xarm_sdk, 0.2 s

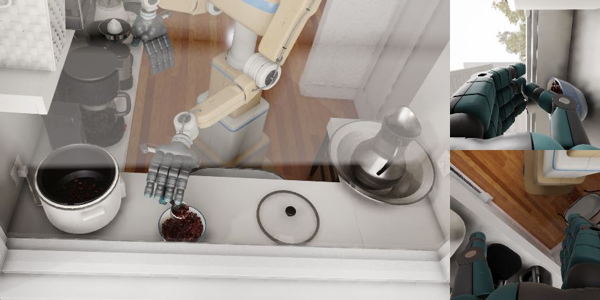R 305 -242 42, 0 0 -100, 0 100 0, 156, tips 0 -96 181, 43 93 184, 14 93 184, -14 93 184, -43 93 184. L 737 395 148, 81 59 -3, -2 -3 -100, 0, tips 0 11 177, 43 -8 183, 14 -8 183, -14 -8 183, -43 -8 183. Camera 1168 919 1166, -51 -40 -76, -72 69 12
right.set_servo_cartesian([305.2, -241.8, 42.4, -179.9, -0.1, -180.0])
right.set_gripper_position(850)
right.move_thumb(0.0, -95.8, 180.6)
right.move_index(42.7, 92.9, 183.7)
right.move_middle(14.2, 92.9, 183.7)
right.move_ring(-14.2, 92.9, 183.7)
right.move_little(-42.7, 92.9, 183.7)
left.set_servo_cartesian([736.6, 395.4, 148.5, -91.7, -0.9, -53.8])
left.set_gripper_position(0)
left.move_thumb(0.0, 11.4, 177.0)
left.move_index(42.7, -8.3, 182.8)
left.move_middle(14.2, -8.4, 182.8)
left.move_ring(-14.2, -8.4, 182.8)
left.move_little(-42.7, -8.3, 182.8)

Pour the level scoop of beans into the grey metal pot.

right.set_servo_cartesian([305.3, -241.8, 42.4, -179.9, 0.0, -180.0])
left.set_servo_cartesian([736.6, 395.5, 148.6, -91.7, -0.8, -53.8])
left.move_thumb(0.0, -5.3, 169.3)
left.move_index(42.7, 0.2, 179.1)
left.move_middle(14.2, 1.5, 178.8)
left.move_ring(-14.2, 1.5, 178.8)
left.move_little(-42.7, 0.3, 179.1)
